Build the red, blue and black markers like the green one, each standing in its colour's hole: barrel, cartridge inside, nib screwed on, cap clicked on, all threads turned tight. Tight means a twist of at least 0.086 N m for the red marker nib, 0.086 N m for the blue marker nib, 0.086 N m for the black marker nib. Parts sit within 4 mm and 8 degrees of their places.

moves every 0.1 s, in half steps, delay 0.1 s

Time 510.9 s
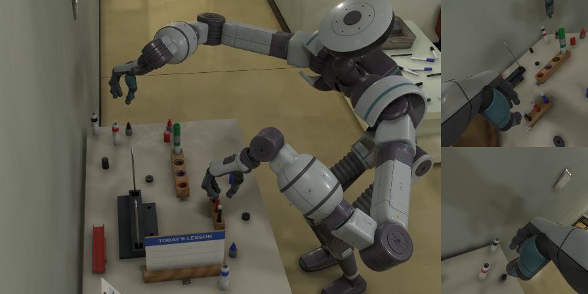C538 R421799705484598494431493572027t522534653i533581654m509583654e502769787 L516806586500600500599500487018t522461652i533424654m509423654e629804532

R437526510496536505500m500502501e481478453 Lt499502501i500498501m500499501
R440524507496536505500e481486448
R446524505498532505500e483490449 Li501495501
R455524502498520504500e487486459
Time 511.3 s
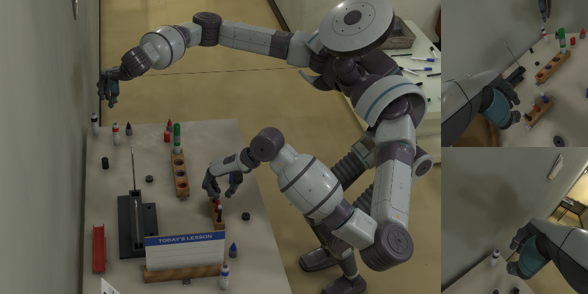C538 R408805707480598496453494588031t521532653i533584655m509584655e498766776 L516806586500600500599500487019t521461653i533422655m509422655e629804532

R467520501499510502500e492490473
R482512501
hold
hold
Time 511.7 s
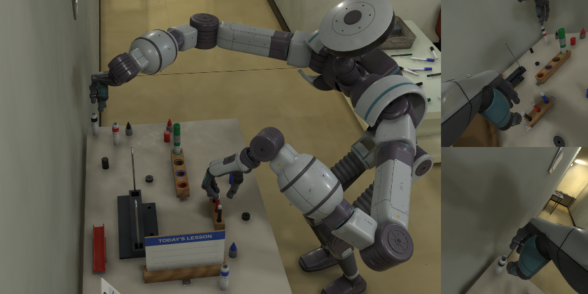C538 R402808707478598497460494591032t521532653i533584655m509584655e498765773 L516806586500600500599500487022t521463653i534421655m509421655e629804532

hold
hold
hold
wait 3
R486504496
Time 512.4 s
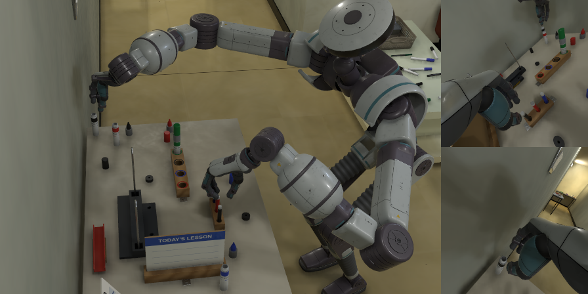C538 R401808707478597497459494591032t521532653i533584655m509584655e498765773 L516806586500600500599500487022t521463653i534421655m509421655e629804532

R474510491
R474524491
R483536495
R492544499
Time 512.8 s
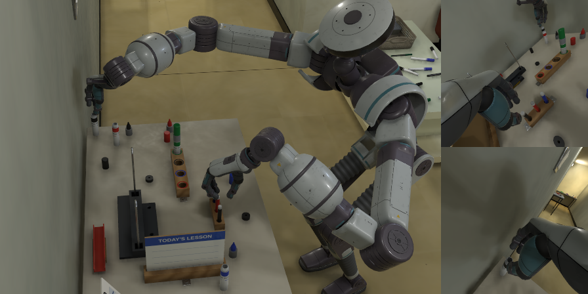C538 R397813705478598497459494591032t521532653i533584655m509584655e496767768 L516806586500600500599500488022t521463653i534421655m509421655e629804532

R498542499
R500538500
R500532500t500503500i500498500m500498500
R500520500t500506500i500495500m500494500
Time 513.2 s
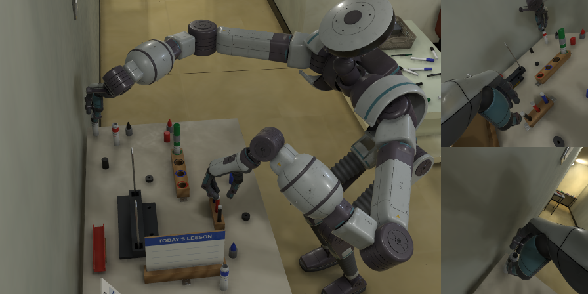C538 R397822705478598497459494591029t522533653i533583655m509583655e496770768 L516806586500600500599500487022t521463653i534421655m509421655e629804532

R500508500
Rt500505500i500495500m500494500
Rt500504500i500495500m500494500
Rt500504500i500495500m500494500
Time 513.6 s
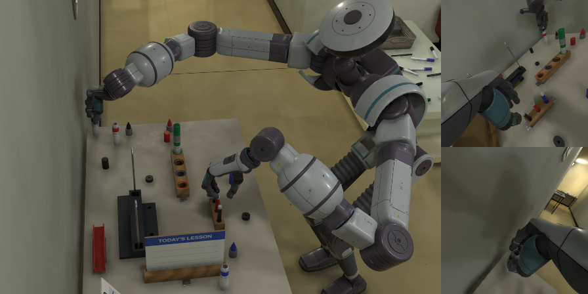C538 R397822705478597497459494591018t522538653i534578655m509577655e496771768 L516806586500600500599500487022t521463653i534421655m509421655e629804532

Rt499500500i500495500m500500499
Ri500495500
Rt500505499i500499500m500497499
Rt501510498i499498499m500494499
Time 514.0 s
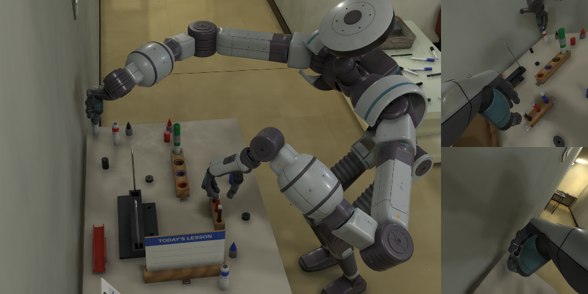C538 R397822705478597497459494591017t521538654i534574655m509576654e496771768 L516806586500600500599500487022t521463653i534421655m509421655e629804532

Rt501509498i499499499
R501498498t501509497i499497498 L500502500
R503480499500494500500t500508498i500497499 L498518499
R504460500500486500500t500507498 L496534498
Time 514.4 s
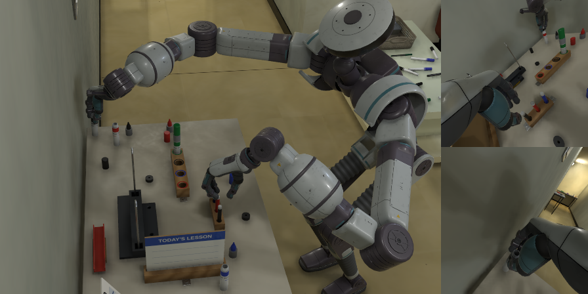C538 R397821705478598497458494590015t522539653i533575654m509575655e496770769 L516807586500600500599500488022t521463653i534421655m509421655e630805532

R513436499500476500500 L496548500
R522426494500468500500t500506498i499498499 L496552500
R529426489500464500500 L497548501
R535436485500464500500 L500536500t500497500i500501500m500502500
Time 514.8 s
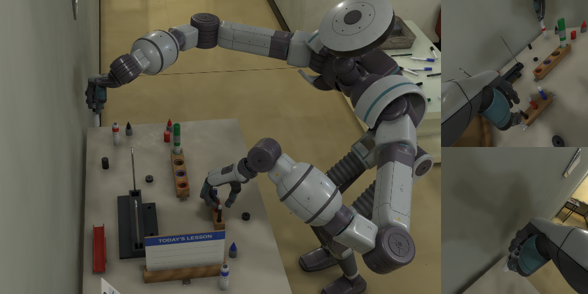C538 R401806704479598492439493579015t522539653i533575654m509575655e499764778 L515818586500600500599500487022t521463653i534421655m509421655e633809533

R539448480498464499500t500507498i500497499 L500522500t500493500i500505500m500506500
R543458477498464499500 L500510500
R546466474500464500500t500507499 Lt500494500i500505500m500506500
R550472471500464500500 Lt500495500i500505500m500506500
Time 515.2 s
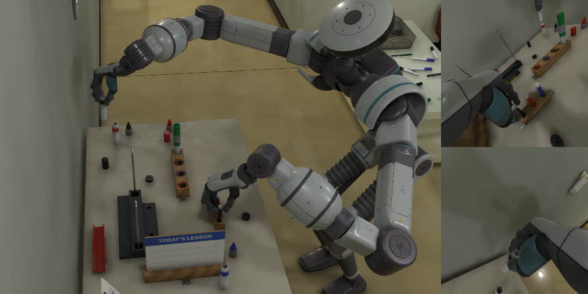C538 R412796698482598487418493557015t522539653i534575654m509575655e503761787 L515821586500600500599500487009t521456654i534426655m509428655e634811533

R553480469498464499500 Lt500495500i500505500m500506500
R558484467498464499500 Lt500495500i500505500m500506500
R563490462498464499500 Lt500499500
R566494459499466497500e513494525 Lt500495498i499502499m500502498
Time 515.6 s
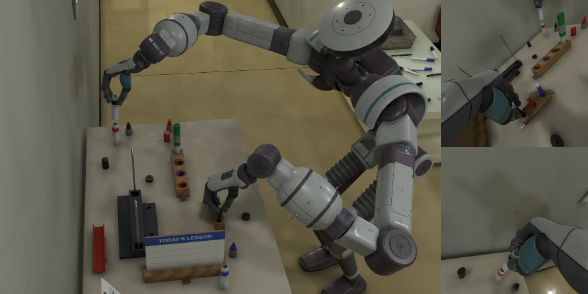C538 R423792691486597482407493536015t522539654i534575654m509575655e506761794 L515821586500600500599500487003t521454654i534430655m509432656e634811533

R569496456501464498500 Lt501492497i499502499m500502498
R569496456500464500500
R571496457498464499500 Lt501492498i499504499m500504499
R571496457499464497500 Lm500504498
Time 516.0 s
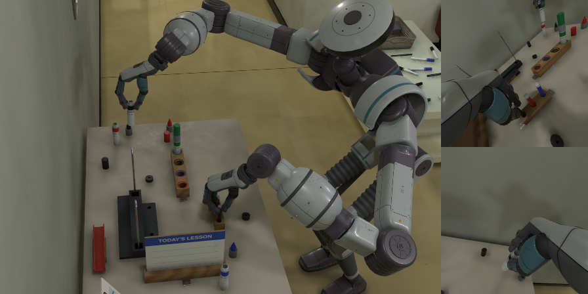C538 R439792681491597480401493510015t522539654i534575654m509575655e508760798 L515821586500600500599500487002t522453653i534429655m509432655e634811533

R569496456499464497500
R568498455499464497500
R569498456498464499500
R569498456498464499500e503494503
